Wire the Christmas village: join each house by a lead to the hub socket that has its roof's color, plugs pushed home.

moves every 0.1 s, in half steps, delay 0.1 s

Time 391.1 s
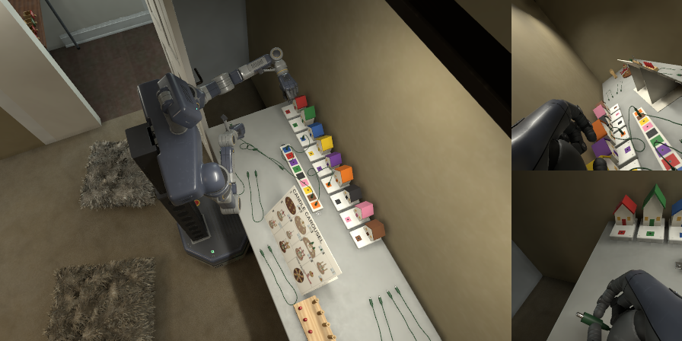C564 R455860496447564556581519556002t518534607i519556608m507545562r490543556l478542551e460858381 L532832511519587454467550580012t518472606i518435607m507456575r490459566l479461559e449817528

R488428501527446514500
R502424494525448514500
R515420487525452516500
R527410480525454518500
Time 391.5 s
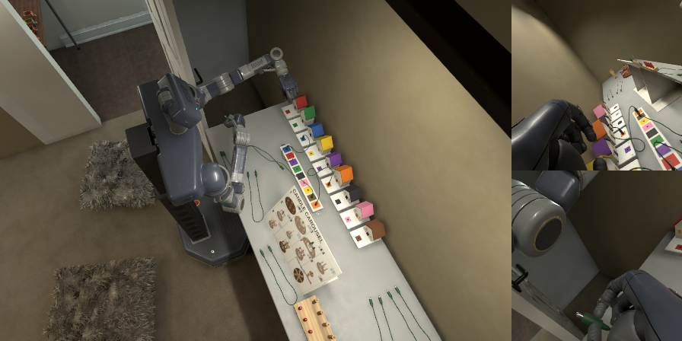C564 R455842495423548542553511584002t518534607i519556608m507545562r490543556l478542551e465857385 L532832511519587454467550580012t518472606i518435607m507456575r490459566l479461559e449817528

R534400475524456520500
R538392473520462521500
R538386475516468521500
R534382477511474519500
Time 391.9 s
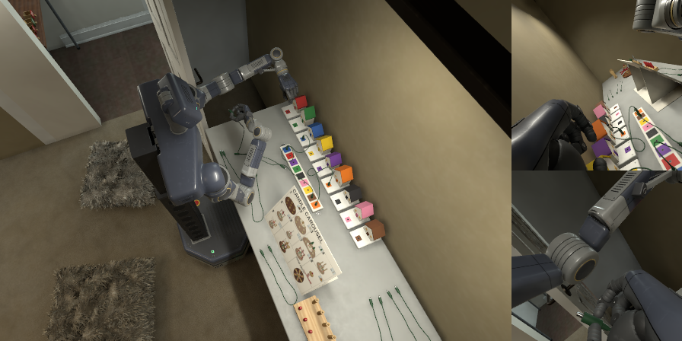C564 R463818489408530524526502597002t518534607i519556608m507545562r490543556l478542551e478851394 L532832511519587454467550580012t518472606i518435607m507456575r490459566l479461559e449817528

R534378477507482515500
R533376481505488512500
R531376484503492508500
R529374488
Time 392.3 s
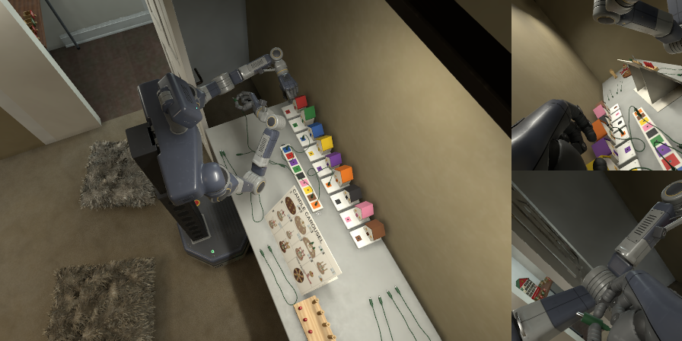C564 R470790485403521515515500599002t518534607i519556608m507545562r490543556l478542551e491840405 L532832511519587454467550580012t518472606i518435607m507456575r490459566l479461559e449817528

R526374494
R520374502
R517372513
R510376521
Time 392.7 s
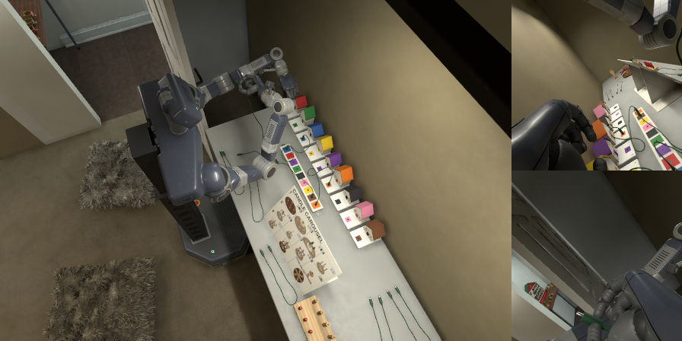C564 R475762486403521514515500599002t518534607i519556608m507545562r490543556l478542551e502820416 L532832511519587454467550580012t518472606i518435607m507456575r490459566l479461559e449817528

R503384534
R495406537
R492436533
R492464521
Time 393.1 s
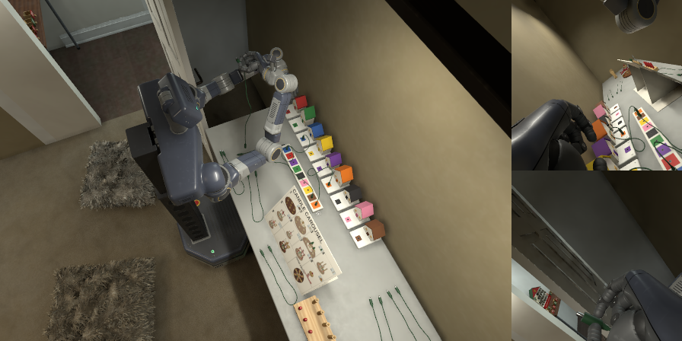C564 R475741494403521514514500599002t518534607i519556608m507545562r490543556l478542551e504800425 L532832511519587454467550580012t518472606i518435607m507456575r490459566l479461559e449817528

R496486506
hold
hold
hold
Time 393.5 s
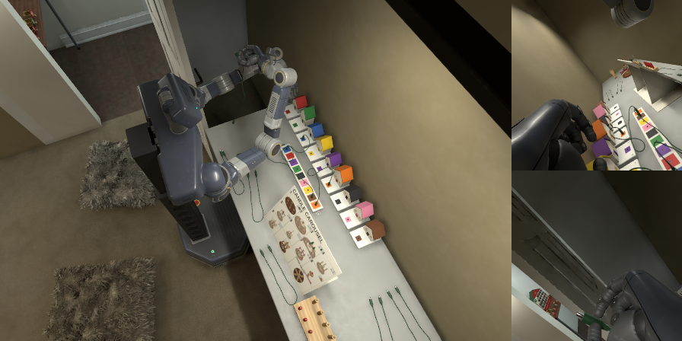C564 R475739495403521514515500599002t518534607i519556608m507545562r490543556l478542551e504798426 L532832511519587454467550580012t518472606i518435607m507456575r490459566l479461559e449817528

hold
hold
R496502494
hold
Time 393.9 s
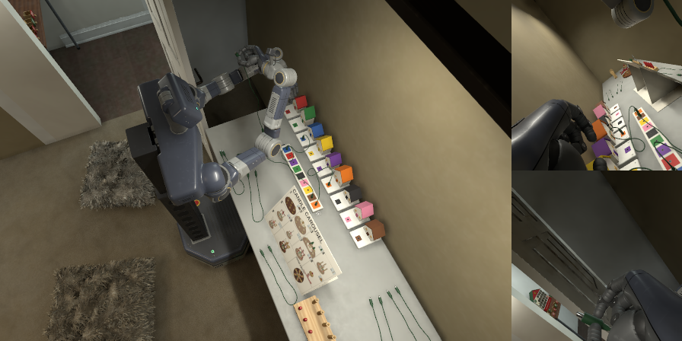C564 R475739495403521514515500599002t518534607i519556608m507545562r490543556l478542551e504798426 L532832511519587454467550580012t518472606i518435607m507456575r490459566l479461559e449817528

hold
hold
hold
hold
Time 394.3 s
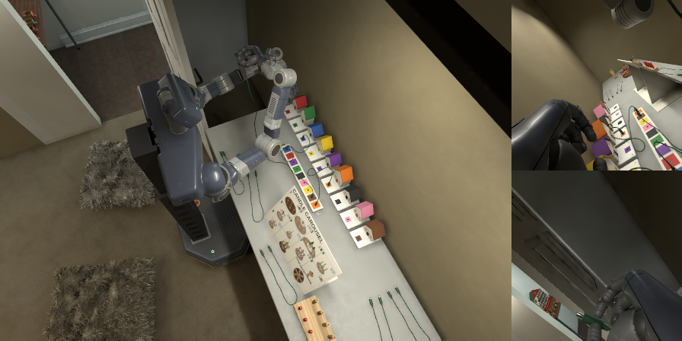C564 R475739495403521514515500599002t518534607i519556608m507545562r490543556l478542551e504799426 L532832511519587454467550580012t518472606i518435607m507456575r490459566l479461559e449817528

hold
hold
hold
hold
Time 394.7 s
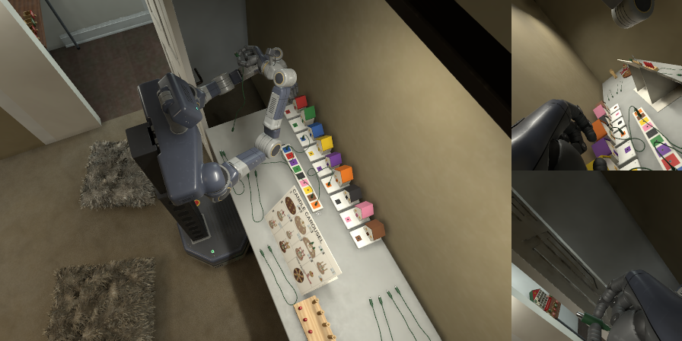C564 R475739495403521514515500599002t518534607i519556608m507545562r490543556l478542551e504799426 L532832511519587454467550580012t518472606i518435607m507456575r490459566l479461559e449817528

hold
hold
hold
hold
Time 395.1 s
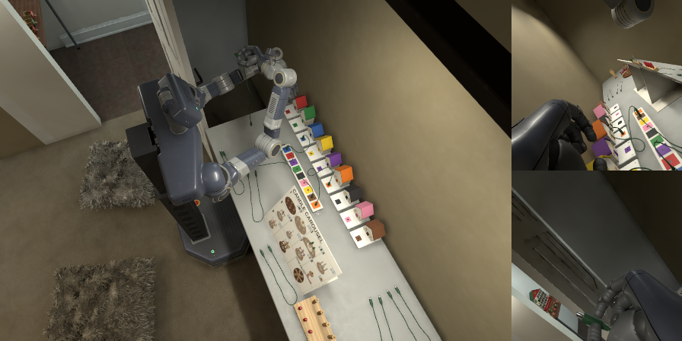C564 R475739495403521514515500599002t518534607i519556608m507545562r490543556l478542551e504799426 L532832511519587454467550580012t518472606i518435607m507456575r490459566l479461559e449817528

hold
hold
R500534494502502500500e505524488
R503572492502506500500
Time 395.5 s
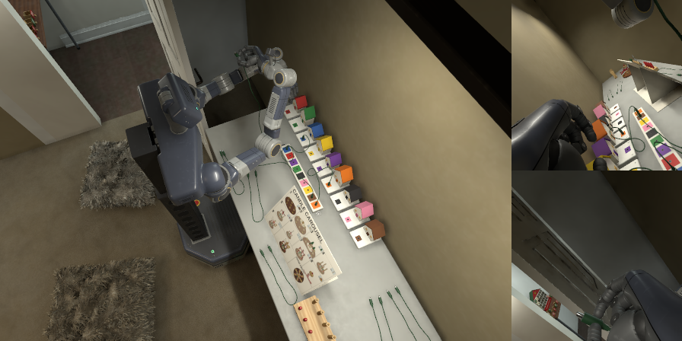C564 R475742495403521515515500599002t518534607i519556608m507545562r490543556l478542551e505801424 L532832511519586454467550580012t518472606i518435607m507456575r490459566l479461559e449817528

R517600483502518498500
R528612476504532496500
R536618469503538492500
R538616467501538486500
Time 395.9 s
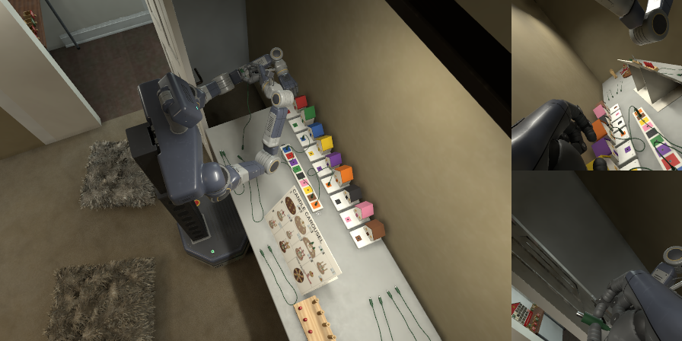C564 R481765492409523535536497593002t518534607i519556608m507545562r490543556l478542551e502824412 L532832511519587453467550580012t518472606i518435607m507456575r490459566l479461559e449817528

R542614467498536478500
R546612466496534472500
R550606466491530467500
R552602468487526461500
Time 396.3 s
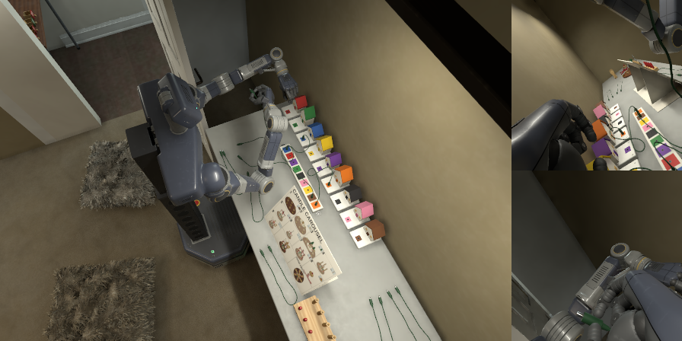C564 R491790486428541556558491581002t518534607i519556608m507545562r490543556l478542551e495840397 L532832511519586453467550580012t518472606i518435607m507456575r490459566l479461559e449817528

R552600470481520455500
R550596472474516452500
R550590474468512450500
R548588476464508449500
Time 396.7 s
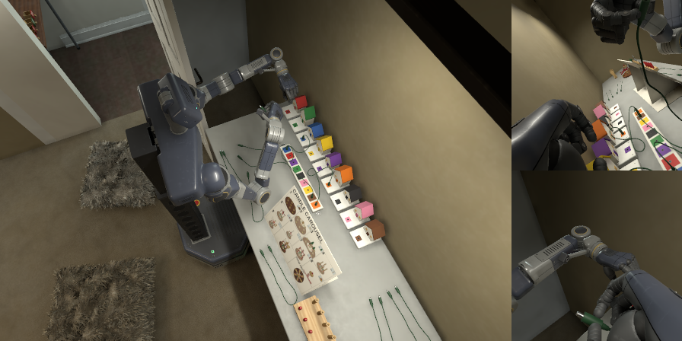C564 R504812480455572553563484576002t518534607i519556608m507545562r490543556l478542551e493845390 L532832511519587454467550580012t518472606i518435607m507456575r490459566l479461559e449817528

R548584478460504449500
R547582480456504451500
R545578485452504452500
R541576487450502452500e529478506
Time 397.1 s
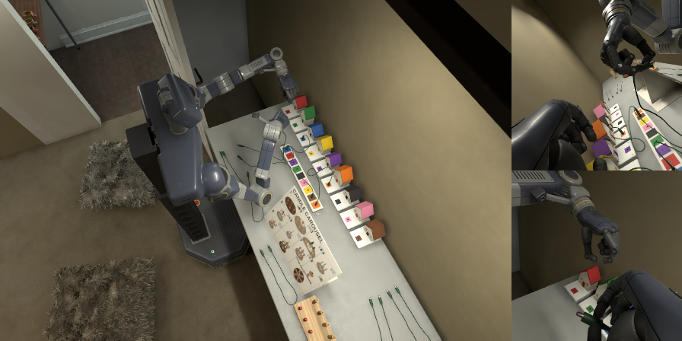C564 R516832475488596525560487579002t518534607i519556608m507545562r490543556l478542551e496843388 L532832511519587454467550580012t518472606i518435607m507456575r490459566l479461559e449817528

R539574487448504452500e529476510
R539576487446506454500
R537576489446506456500
R537576491446508456500
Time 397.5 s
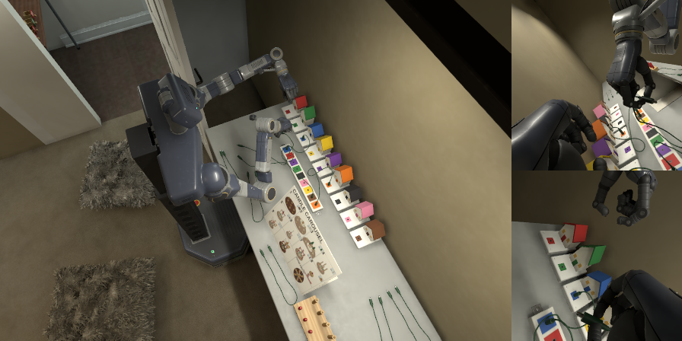C564 R526848471522596484560500580002t518534607i519556608m507545562r490543556l478542551e500840391 L532832511519587454467550580012t518472606i518435607m507456575r490459566l479461559e449817528

R535576491446510454500
R535578491446512456500
R533576491451514458500
R529572492457512461500
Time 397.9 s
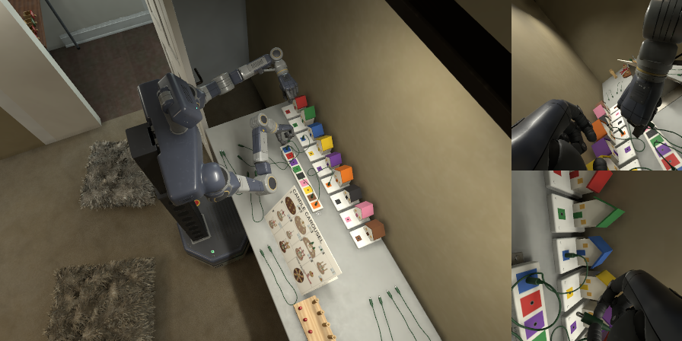C564 R535864468546570446569510572002t518534607i519556608m507545562r490543556l478542551e500836400 L532832511519587454467550580012t518472606i518435607m507456575r490459566l479461559e449817528

R519560492470508472500
R510548495485506485500
R504528496496502494500
hold
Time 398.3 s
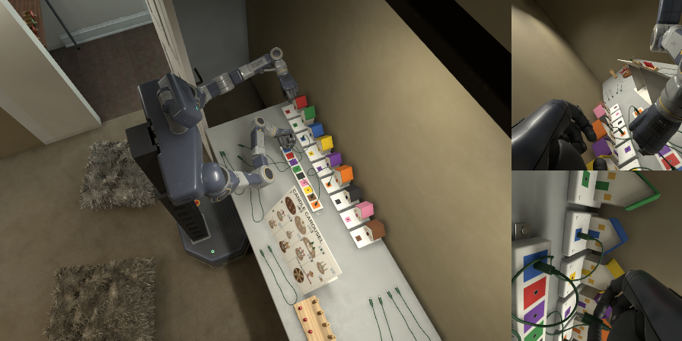C564 R539874467552554434574511567002t518534607i519556608m507545562r490543556l478542551e497835405 L532832511519587454467550580012t518472606i518435607m507456575r490459566l479461559e449817528

hold
hold
hold
hold
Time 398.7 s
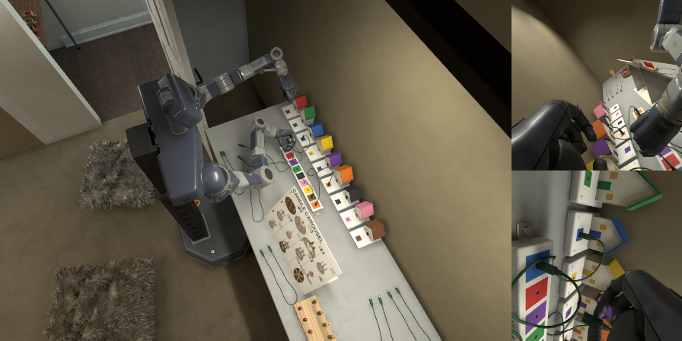C564 R539874467552554434574511567002t518534607i519556608m507545562r490543556l478542551e497835405 L532832511519587454467550580012t518472606i518435607m507456575r490459566l479461559e449817528

hold
R500502500
hold
hold
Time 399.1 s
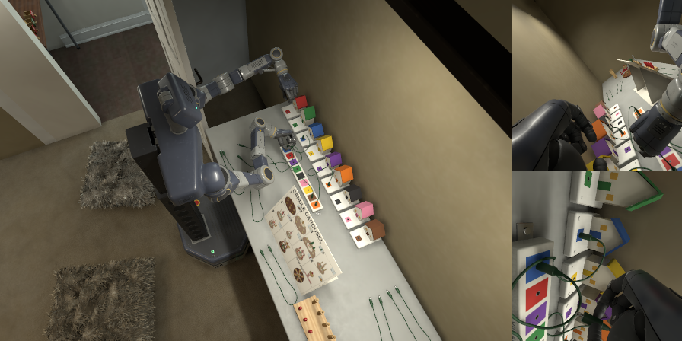C564 R539874467552555434574511567002t518534607i519556608m507545562r490543556l478542551e497835405 L532832511519587454467550580012t518472606i518435607m507456575r490459566l479461559e449817528

hold
hold
R498504496
R498522496500504500500
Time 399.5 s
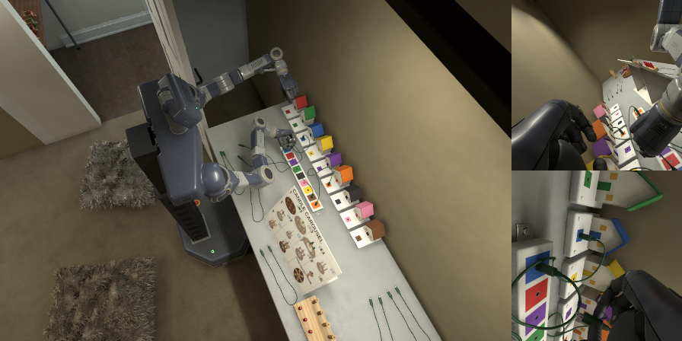C564 R539874467552555434574511567002t518534607i519556608m507545562r490543556l478542551e497835405 L532832511519587454467550580012t518472606i518435607m507456575r490459566l479461559e449817528

R500544498500508500500t502508496i501492496
R502558500500510502500
R500560500500508502500t500508496i501492495
R500548498500504502500
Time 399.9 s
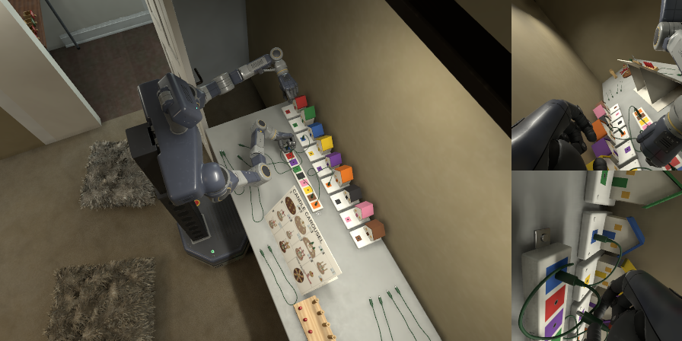C564 R539885467547555430578512562002t519534607i519556609m507545562r490543556l478542551e493835410 L532832511519587454467550580012t518472606i518435607m507456575r490459566l479461559e449817528

R500534498
R498518498
Rt500507497i502493496
Rt500505498i501495498
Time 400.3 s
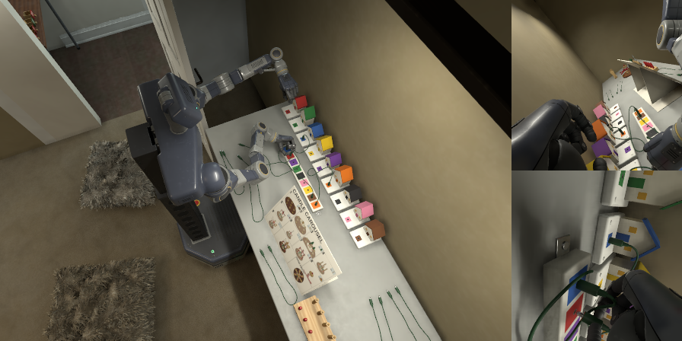C564 R539890467546555430578513561002t518534607i519556609m507545562r490543556l478542551e491836411 L532832511519587454467550580012t518472606i518435607m507456575r490459566l479461559e449817528

Rt500504498m500499502r499500501l500500501
hold
Rm500499503r500500502l501499502
hold
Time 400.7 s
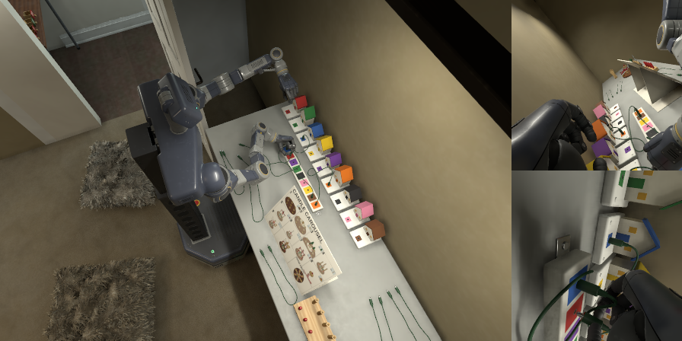C564 R539890467546555430578513561001t518534607i519556609m507544564r490543557l478541552e491836411 L532832511519587454467550580012t518472606i518435607m507456575r490459566l479461559e449817528

R502502498
R502504498
R502506498
R500508498
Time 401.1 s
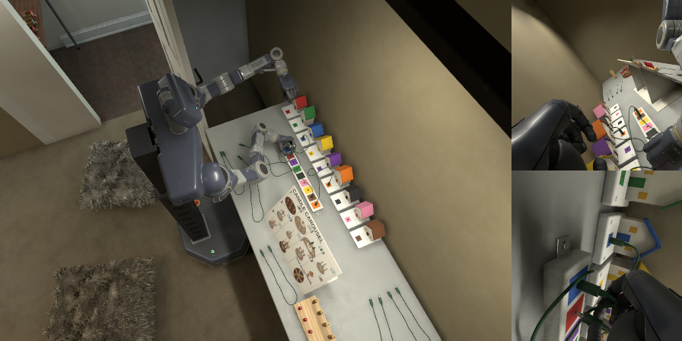C564 R539890467546555430578513561001t518534607i519556609m507544565r490543558l479541553e491836411 L532832511519587454467550580012t518472606i518435607m507456575r490459566l479461559e449817528

R498508498
R498508498
Rt500505498i501495497r500499500
Rt500506498i501494497
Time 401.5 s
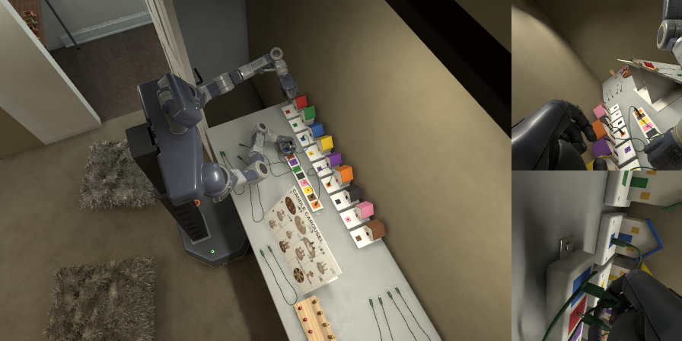C564 R539891467546555430578513561001t517534607i519556609m507544565r490542558l479541553e491836411 L532832511519587454467550580012t518472606i518435607m507456575r490459566l479461559e449817528

Rt501506497i501493496m500501499r500500499l500501499
Rt501507497m500501498r499501498
Rt502508496i502492495
Rt501509496l500500499
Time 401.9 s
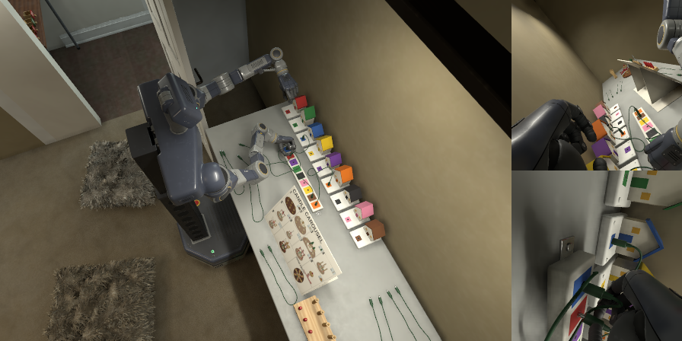C564 R539891467546555430578513561002t517534607i518556609m507545564r490543557l478542552e491836412 L532832511519587454467550580012t518472606i518435607m507456575r490459566l479461559e449817528

R500502496502500500500i502491495m500500499e508494501
R498502498512500503500
R496502498523500508500
R496502498527500510500
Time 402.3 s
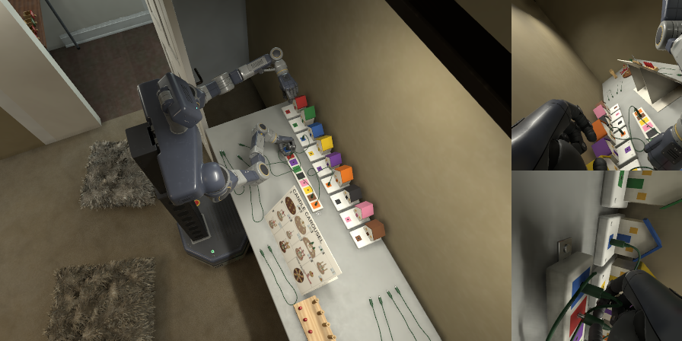C564 R539892467544562436578509562001t517534607i519556609m507545563r490543556l478541551e493837408 L532832511519586453467550580012t518472606i518435607m507456575r490459566l479461559e449817528

R496502498525500510500
R498502498521500508500
R498502498514500505500t501506497i500493496r500501499
hold
